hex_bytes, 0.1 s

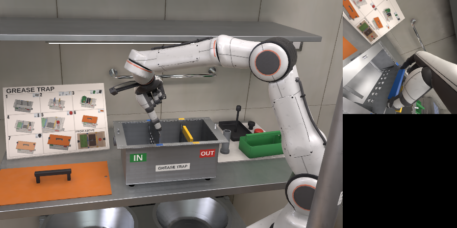R -40 526 1222, 36 93 9, -23 0 97, 79, tips 21 -2 177, 21 133 178, 9 64 89, -15 61 79, -31 60 72. Base. Camera 761, 2 38 92, 100 -5 0

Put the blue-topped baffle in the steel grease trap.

8148018417FE8BB802874800800800800800800800800800800800800800800800800800800
